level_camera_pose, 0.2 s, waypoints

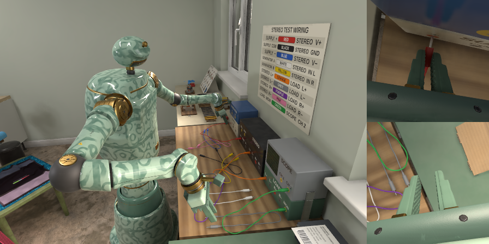R 57 548 498, 40 91 -5, -14 1 -99, 23. L 277 662 1442, 38 92 3, 5 1 -100, 10. Base. Camera 707, -3 41 91, 100 7 0
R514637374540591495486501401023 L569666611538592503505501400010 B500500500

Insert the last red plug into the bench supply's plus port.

L573666611539592503505501400000
